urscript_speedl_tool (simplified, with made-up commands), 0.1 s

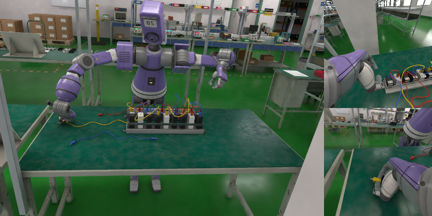R -537 696 1263, -44 88 19, 39 0 92, 2, tips 18 34 106, 19 58 107, 7 45 64, -10 42 56. L 317 430 1304, -45 89 -8, -24 -4 97, 9, tips 18 -30 106, 17 -65 108, 6 -43 74, -10 -40 66. Base. Camera 692, 3 40 91, 100 -7 0

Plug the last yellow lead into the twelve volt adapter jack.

right: speedl(in_tool([0.039, -0.002, -0.073, 0.11, 0.01, -0.04]), a=5)
right: rq_move(255)
right: set_thumb([0.000, 0.000, 0.000])
right: set_index([0.000, 0.000, 0.000])
right: set_middle([0.000, 0.000, 0.000])
right: set_ring([0.000, 0.000, 0.000])
left: speedl(in_tool([0.000, 0.000, 0.000, 0.00, 0.00, 0.00]), a=5)
left: rq_move(230)
left: set_thumb([0.000, 0.000, 0.000])
left: set_index([0.000, 0.000, 0.000])
left: set_middle([0.000, 0.000, 0.000])
left: set_ring([0.000, 0.000, 0.000])
set_base([0.000, 0.000, 0.00])
